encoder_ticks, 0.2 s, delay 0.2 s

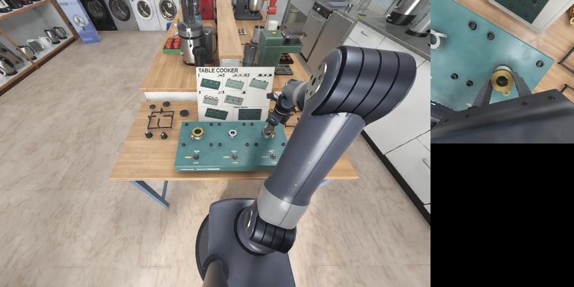R joints 18 29 90 6 59 -67, 486 -119 115, 7 8 -99, 71 -71 -1, 47. Torso joints 461. Base. Head 0 55. Camera 13 153 655, 57 0 -82, 0 -100 0
2258,2384,3069,2120,2715,1290,47,461,0,0,2048,2047,2673

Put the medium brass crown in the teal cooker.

2257,2401,3081,2122,2686,1284,38,461,0,0,2048,2048,2672
